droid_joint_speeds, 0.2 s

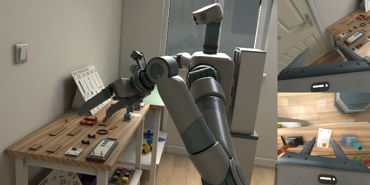R joints 88 78 -100 115 -95 79 -131, 474 -475 819, 0 0 -100, 20 98 0, 70. L joints -22 58 74 132 -83 91 -11, 391 521 1088, 76 -26 -60, -43 -89 -15, 128. Torso joints 642. Base. Camera 113 1365 1349, 18 -96 -22, -98 -19 7

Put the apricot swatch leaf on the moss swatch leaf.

[0.00, 0.00, 0.00, 0.00, 0.00, 0.00, 0.00, 0.45, 0.00, 0.00, 0.00, 0.00, 0.00, 0.00, 0.00, 0.00, 0.000, 0.000, 0.000, 0.00]
